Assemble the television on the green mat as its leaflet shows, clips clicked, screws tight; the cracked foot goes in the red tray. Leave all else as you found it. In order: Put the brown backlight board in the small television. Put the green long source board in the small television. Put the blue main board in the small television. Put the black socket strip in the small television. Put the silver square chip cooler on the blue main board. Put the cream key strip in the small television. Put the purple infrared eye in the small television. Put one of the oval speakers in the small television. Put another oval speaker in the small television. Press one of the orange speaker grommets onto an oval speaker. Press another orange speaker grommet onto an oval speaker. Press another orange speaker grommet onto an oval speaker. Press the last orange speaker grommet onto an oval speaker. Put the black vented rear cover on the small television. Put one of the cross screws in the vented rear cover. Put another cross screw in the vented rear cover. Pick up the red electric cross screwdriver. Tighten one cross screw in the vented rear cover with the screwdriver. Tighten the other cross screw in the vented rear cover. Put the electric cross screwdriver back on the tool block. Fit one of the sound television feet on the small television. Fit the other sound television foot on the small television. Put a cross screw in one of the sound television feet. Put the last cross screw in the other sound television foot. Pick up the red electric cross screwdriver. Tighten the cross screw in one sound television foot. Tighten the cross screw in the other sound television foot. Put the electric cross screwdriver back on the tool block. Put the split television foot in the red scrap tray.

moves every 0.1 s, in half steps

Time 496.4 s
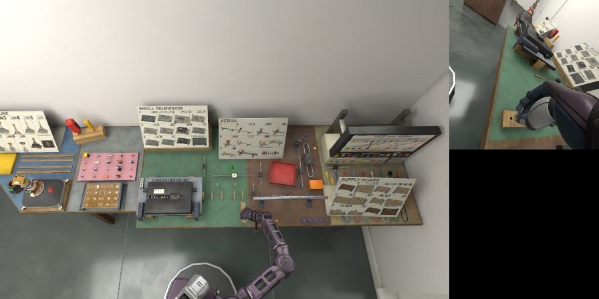C564 R535916337500600500412500548001t513532604i520548605m505544605r492534552l482533548e573850268

R471408503
R453426507e500454518
R437448512e489466526
R426468516500500500500e480476535
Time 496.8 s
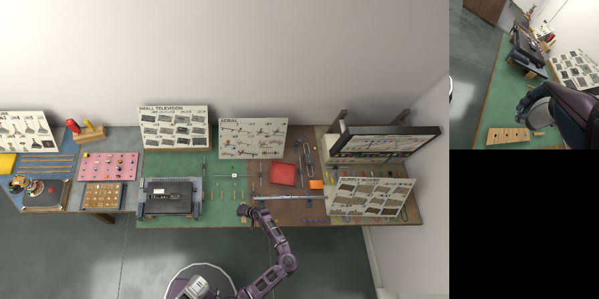C564 R528901339500600500413500548001t513532604i520548605m505544605r492534552l482533548e573842271

R419478517e475486534
R412486517
R405488518
R391490520
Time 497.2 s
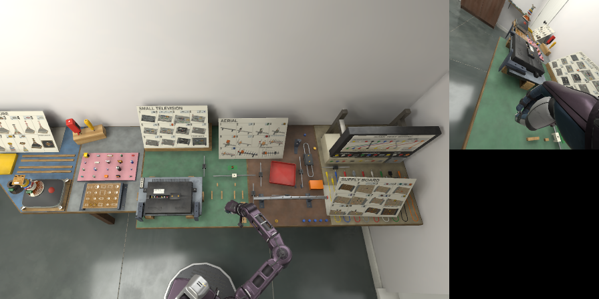C564 R514898342500600500413500548001t513532604i520548605m505544605r492534552l482533548e567840279

R380488523
R373488527e426486561
R372488526
R380488523
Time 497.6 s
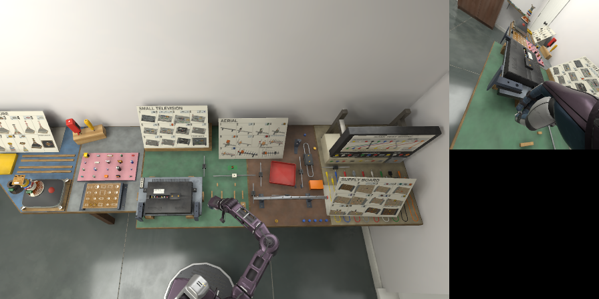C564 R488896348500600499412500548001t513532604i520548605m505544605r492534552l482533548e553838291

R391490520
R411492519
R429500515t500503499i500496499r500501499l501500499
R451518508e455506517
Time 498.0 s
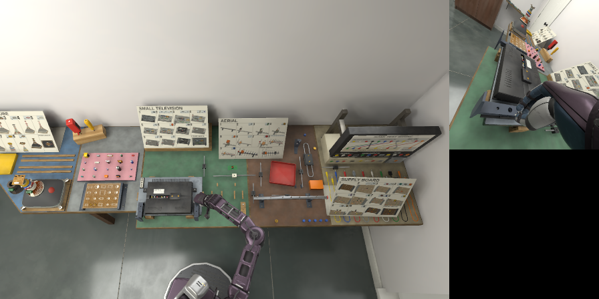C564 R471895351500600499412501548001t513532604i520548605m505544605r492534552l482533548e539838298

R469536504
R486540502
R494534499
R498520499
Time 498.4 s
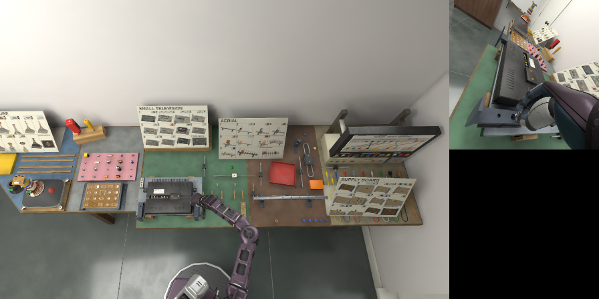C564 R466902353500600499412500548001t513532604i521547605m505544605r492535551l482533547e534841299

hold
R498500499503500499500
hold
hold
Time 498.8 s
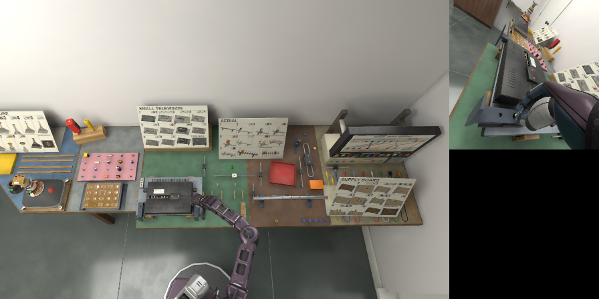C564 R466903353500600500412500548001t513532604i521547605m505544605r492535551l482533547e534842299

hold
hold
R498500499497500501500
R500500500495500502500
R500502500494500503500
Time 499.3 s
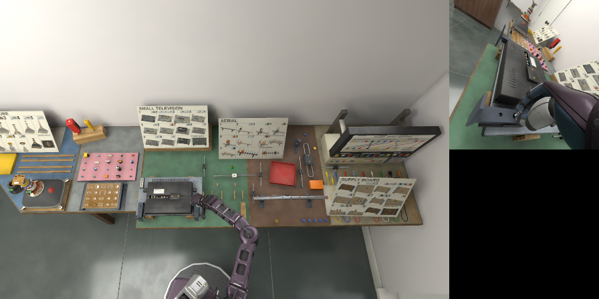C564 R466903353499600498412500548001t513532604i521547605m505544605r492535551l482533547e534843299

R500504500
R499508497
R499508497
R498508499t501504499m500499500
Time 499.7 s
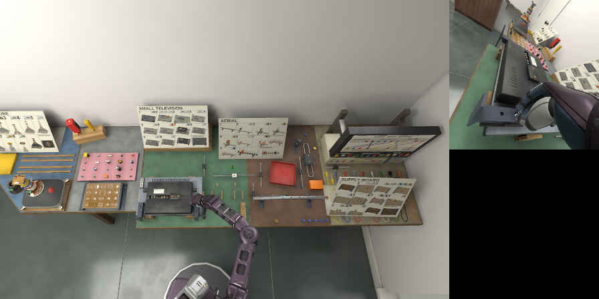C564 R466904353498600497412500548001t513532604i521547605m505544605r492535551l482533547e533844299

hold
R497504501
R497502501
R497502501
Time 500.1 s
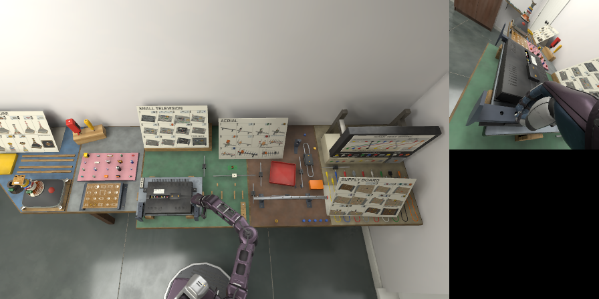C564 R466905353498600497413500548001t513532604i521547605m505544606r492535551l482533547e533845299

R497502501
R496502498
hold
hold
